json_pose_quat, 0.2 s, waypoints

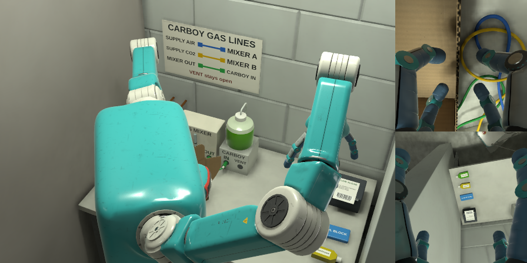R 363 -211 709, 0 0 -100, 0 100 0, 126, tips 0 -73 123, 72 0 123, 0 72 123, -72 0 123. L 54 459 71, -1 -1 -100, -95 30 1, 49, tips 0 31 123, 31 0 123, 0 -31 123, -31 0 123. Base. Camera -12 -948 1426, 12 77 -63, 99 -16 -2
{"right": {"position": [0.363, -0.211, 0.709], "rotation": [0.001, 0.001, -1.000, 0.000], "gripper": 0.126, "thumb": [0.000, -0.073, 0.123], "index": [0.072, 0.000, 0.123], "middle": [0.000, 0.072, 0.123], "ring": [-0.072, 0.000, 0.123]}, "left": {"position": [0.054, 0.459, 0.071], "rotation": [0.006, 0.592, -0.806, 0.000], "gripper": 0.049, "thumb": [0.000, 0.031, 0.123], "index": [0.031, 0.000, 0.123], "middle": [0.000, -0.031, 0.123], "ring": [-0.031, 0.000, 0.123]}, "base": [0.000, 0.000, 0.000]}

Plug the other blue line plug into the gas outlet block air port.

{"right": {"position": [0.362, -0.211, 0.708]}, "left": {"position": [0.053, 0.458, 0.058], "rotation": [0.005, 0.589, -0.808, 0.001], "gripper": 0.050, "index": [0.031, 0.000, 0.122]}}
